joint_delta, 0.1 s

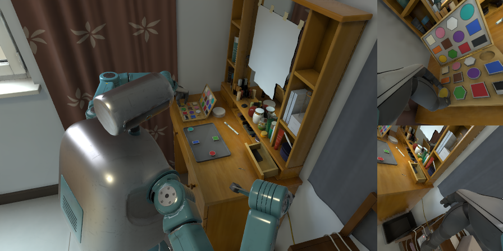R joints -40 66 110 135 102 -99 22, 332 -436 226, 0 0 -100, 100 0 0, 96, tips 15 -12 123, 21 106 124, 4 106 125. L joints 105 62 -93 88 67 -53 37, 667 382 31, 0 0 -100, -100 -4 0, 15, tips 15 -26 125, 15 -66 126, 7 -44 63. Torso joints 120. Base. Camera -105 -576 877, 50 58 -64, 76 -65 0

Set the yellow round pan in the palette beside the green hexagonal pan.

L500500500500500500500501t500502500i500499500m500500500 B500500500
